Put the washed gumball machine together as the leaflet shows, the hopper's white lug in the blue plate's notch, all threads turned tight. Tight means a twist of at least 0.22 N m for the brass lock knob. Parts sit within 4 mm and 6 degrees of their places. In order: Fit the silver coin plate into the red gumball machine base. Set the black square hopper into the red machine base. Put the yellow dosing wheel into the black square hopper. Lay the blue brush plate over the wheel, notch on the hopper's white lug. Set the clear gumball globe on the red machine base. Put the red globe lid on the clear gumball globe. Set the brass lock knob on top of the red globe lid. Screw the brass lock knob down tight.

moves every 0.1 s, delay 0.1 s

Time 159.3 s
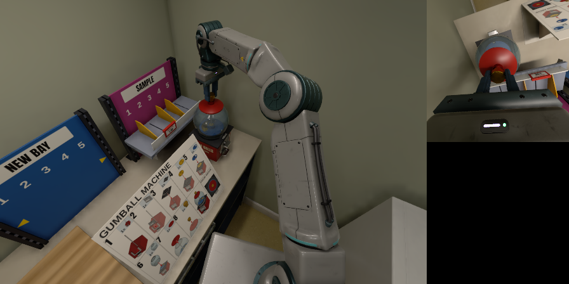C549 R497615409500600500433500426031e539558331 E515549

R501499500500499500510
R501499500500499500507
hold
hold
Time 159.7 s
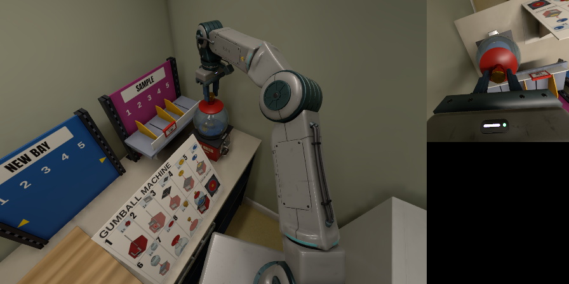C549 R497614409500600500433500425038e539558331 E515549

R499500499500495500500
R499500499500477500500
R500500500500458500500
R501500500500448500500
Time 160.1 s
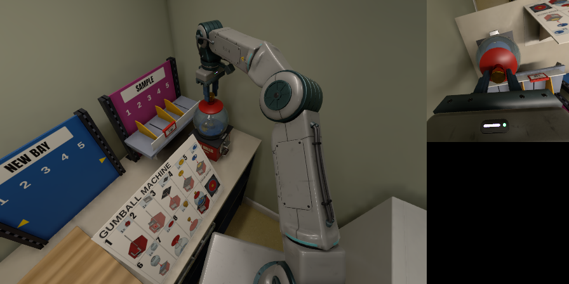C549 R497614409500600500451500413038e540558332 E515549

R501501500500447499500
R500500500500447499500
R499500500500447499500
R500500500500446500500
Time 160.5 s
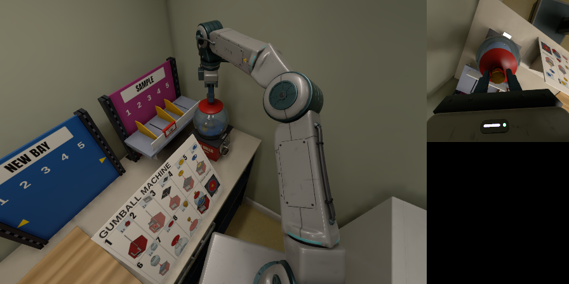C549 R497614409500600500533500406038e543561334 E515549

R500500500500446500500
R500500500500447500500
R500500500500447500500
R501500500500447500500
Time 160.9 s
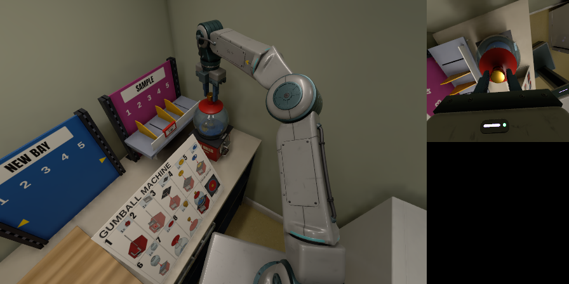C549 R497614409500600499584500446038e545563336 E515549

R501499500501447500500
R500500499501447500500
R500500499500447499500
R500500500500446499500
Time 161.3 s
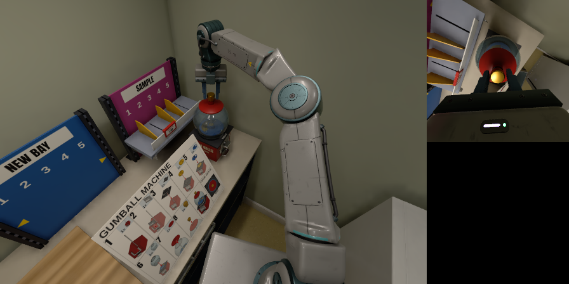C549 R497614409500600500598500519038e547565337 E515549

R499500500500446500500
R500500500500447500500
R501500500500447500500
R500500500500447500500
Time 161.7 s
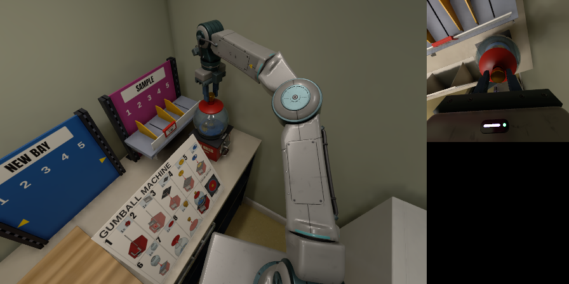C549 R497614409500600500557500582038e548568338 E515549

R500500500500447500500
R500500500500447499500
R500500500500451499500
R500500499500470500500
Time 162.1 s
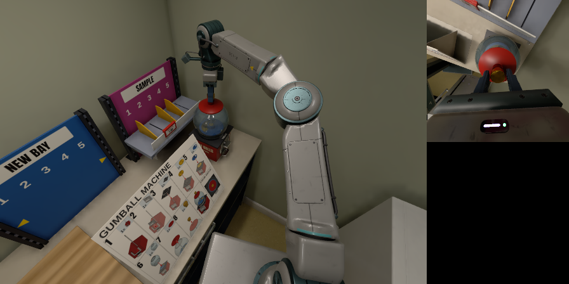C549 R497614409500600500486500599038e549570340 E515549

R500500500500489500500
hold
R500500500500500500463
hold
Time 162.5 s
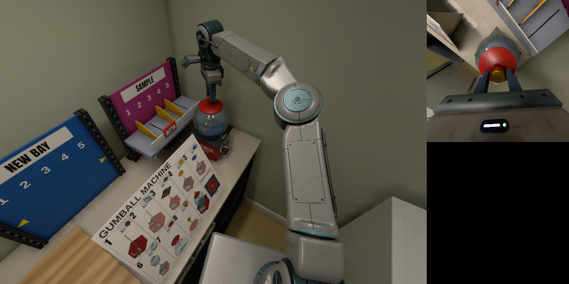C549 R497614409500600500468500595038e549570340 E515549

hold
hold
R500500500500505500500
R500500500500523500500
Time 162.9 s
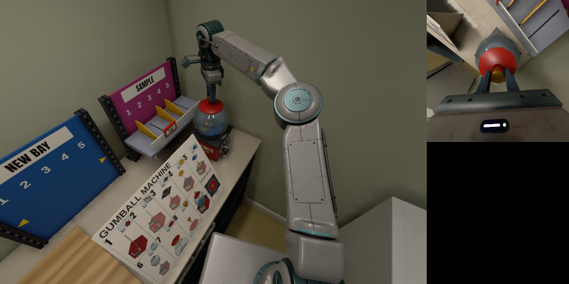C549 R497614409500600500469500595031e549570340 E515549

R500500500500542500500
R500500500500552500500
R500500500500553501500
R501500500500553501500
